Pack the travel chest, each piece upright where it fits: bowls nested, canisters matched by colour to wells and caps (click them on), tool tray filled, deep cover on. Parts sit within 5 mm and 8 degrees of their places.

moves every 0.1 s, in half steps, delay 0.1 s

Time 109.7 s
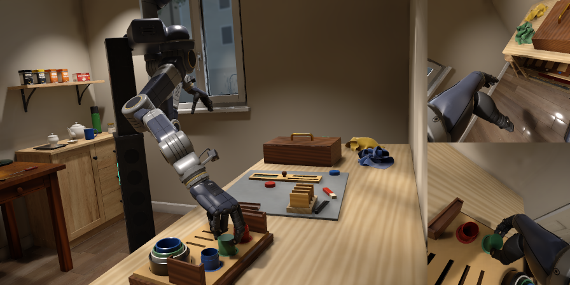C510 R500594441500600501579500438033t515522624i524570625m505569624r490543556l478542551e443525521 L481545725500600500416500446096t515512623i521394624m504394625r487393622l472396602e440560681

Rt500498500i500502500m500502500
Rt500497500i499503500m500503500
Rt500494500i500505500m500505500r500500501l500500501
Rt500492500i500509501m500509501r500499504l500499504
Rt500495500i500506501m501506501r500497505l500499503
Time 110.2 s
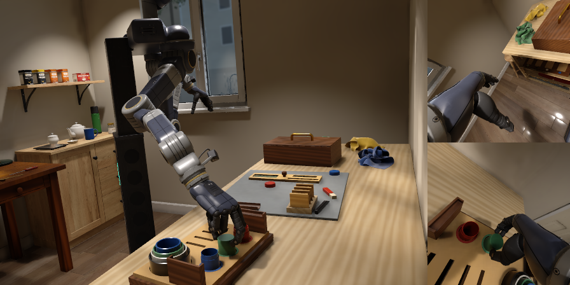C510 R500595442500600501579500438041t515518624i524574625m505573624r490543556l478542551e443525521 L481545725500600500416500446096t515512623i521394624m504394625r487393622l472396602e440560681

Ri500503500r500498506l501498505
Rt500501500r500500504l500500503
R500492502r500500504l500500503
R500478504r500500502l500500502
R500466508t500498500i500502500m500503500r500500502
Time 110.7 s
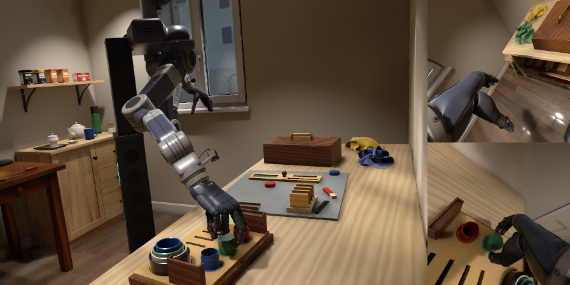C510 R500594442501600501579500438051t515514624i524579625m506579625r490541563l478540557e442525521 L481545725500600500416500446096t515512623i521394624m504394625r487393622l472396602e440560681

R505456516r500500502l501500501e484500507
R515450529500498500500m500502500l501500501e489518517
R527454553500496500500e485524527
R538464578500496500500e476520531
R540474592500494500500l500499501e472520535
